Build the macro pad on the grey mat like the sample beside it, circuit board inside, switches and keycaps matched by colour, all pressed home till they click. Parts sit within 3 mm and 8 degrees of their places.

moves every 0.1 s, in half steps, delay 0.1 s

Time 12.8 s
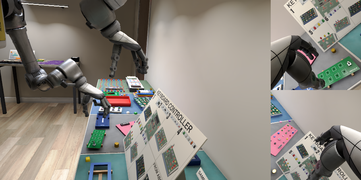C516 R493528416505600503585494553104t509490633i525612635m507613635r489613631e451455319 L458587444504600500400504496065t512490634i526408636m506408635r489457571e365562496

L507598478e522492516
L506590487499502503500e518494509
L504574492e505500496
L499550496e502502493
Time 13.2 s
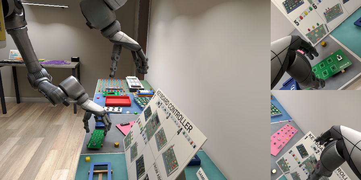C516 R493528416505600503585494553104t509490633i525612635m507613635r489613631e451455319 L460606440502600500400502498065t512490634i526408636m506408635r489457571e367561498

L497530497500500500500
L496512499
L498504501
hold
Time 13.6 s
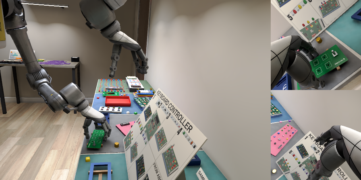C516 R493528416505600503585494553104t509490633i525612635m507613635r489613631e451455319 L460612439501600500400501498065t512490634i526408636m506408635r489457571e367562496

hold
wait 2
Lt501497500i500503500m500503500
Lt501495500i500505500m500505500
Lm500505500
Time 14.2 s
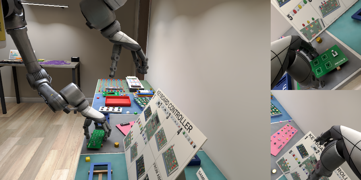C516 R493528416505600503585494553104t509490633i525612635m507613635r489613631e451455319 L460612439501600500400501498060t512487634i526411636m506411635r489457571e367562496

Lt500499500i500501500m500501500
Lt500494500i500503500m500502500r500500498
Lt500494500r500500497
Lm500503500r500500497
L498494501t500494499i500504499m500504499r500500497
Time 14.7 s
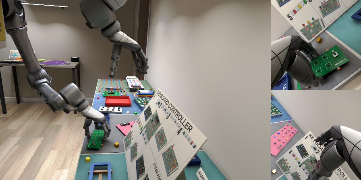C516 R493528416505600503585494553104t509490633i525612635m507613635r489613631e451455319 L460612439501600500400501498055t513484634i526413636m506413636r489457569e367562496

L498488501t500494499r500500497
L498482501t500494499r500500497
L499474503
L499466503t500494500r500499498
